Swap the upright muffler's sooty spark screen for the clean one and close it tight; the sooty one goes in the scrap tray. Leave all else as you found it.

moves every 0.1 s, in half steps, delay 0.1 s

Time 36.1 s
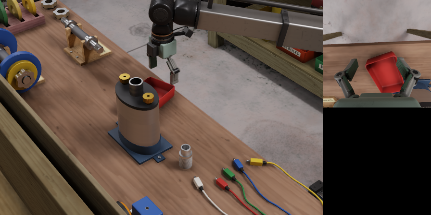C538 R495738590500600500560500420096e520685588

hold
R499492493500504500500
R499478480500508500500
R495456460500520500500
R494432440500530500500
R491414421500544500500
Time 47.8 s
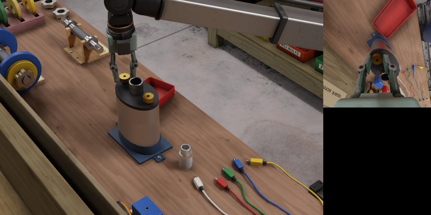C538 R471702540500600500600500509032e495652544

R500500500500658500500
R500500500500656500500
R500500500500656500500
R500500500500656500500
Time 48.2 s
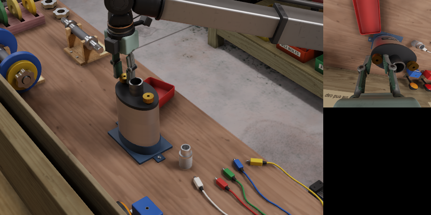C538 R471702540500600500574500432032e495652544

R500500500500658500500
R500500500500658500500
R500500500500658500500
R500500500500658500500
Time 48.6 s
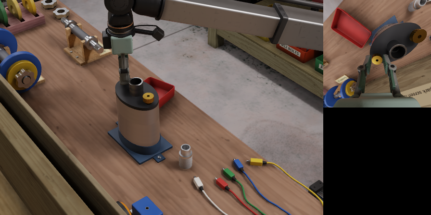C538 R471702540500600500510500400032e495652543

R500500500500658500500
R500500500500658500500
R500500500500656500500
R500500500500656500500
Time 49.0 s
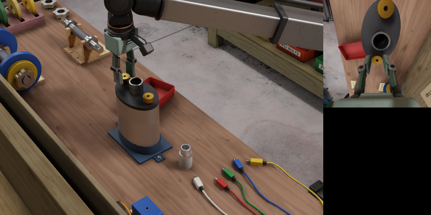C538 R471702540500600500432500426032e495652543

R500500500500656500500
R500500500500658500500
R500500500500658500500
R500500500500658500500
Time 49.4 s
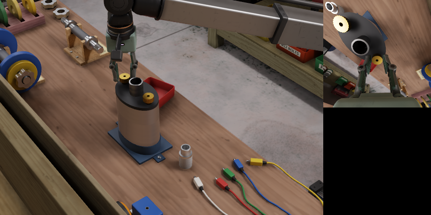C538 R471702540500600500401500511032e495652543

R500500500500658500500
R500500500500658500500
R500500500500632500500
R500500500500588500500
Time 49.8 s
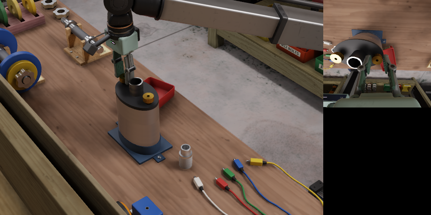C538 R471702540500600500441500581032e495652543

hold
hold
hold
hold
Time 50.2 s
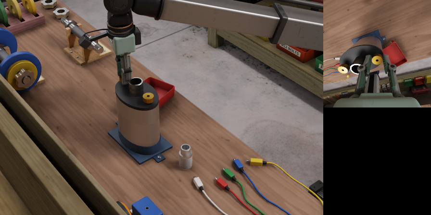C538 R471702540500600500466500594032e495652544

hold
R500500500500500500491
hold
hold
hold
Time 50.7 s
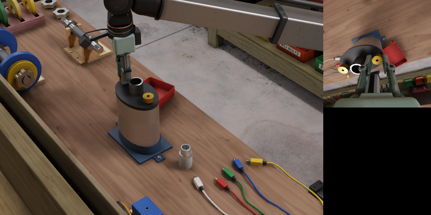C538 R471702540500600500466500594027e495652544

R500500500500476500500
R500500500500430500500
R500500500500388500500
R500500500500360500500
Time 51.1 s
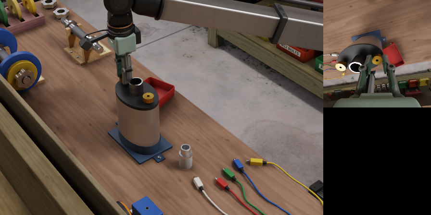C538 R471702540500600500456500590027e495652544

R500500500500350500500
R500500500500344500500
R500500500500344500500
R500500500500342500500
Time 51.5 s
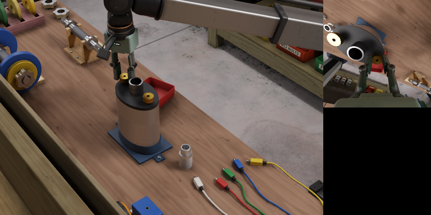C538 R471702540500600500403500525027e495652543

R500500500500342500500
R500500500500342500500
R500500500500342500500
R500500500500342500500
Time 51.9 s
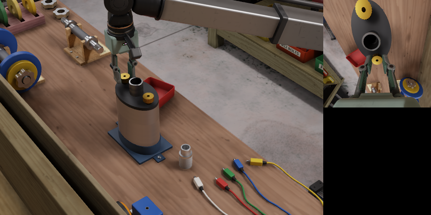C538 R471702540500600500416500445027e495652543

R500500500500342500500
R500500500500344500500
R500500500499344498500
R500500500499344498500
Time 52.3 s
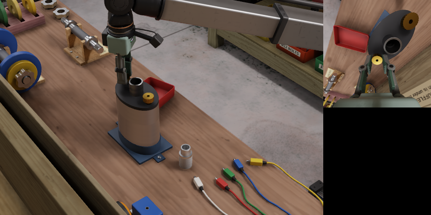C538 R471702540500600500484500401027e495651543

R500500500500342500500
R500500500500342500500
R500500500500342500500
R500500500500342500500
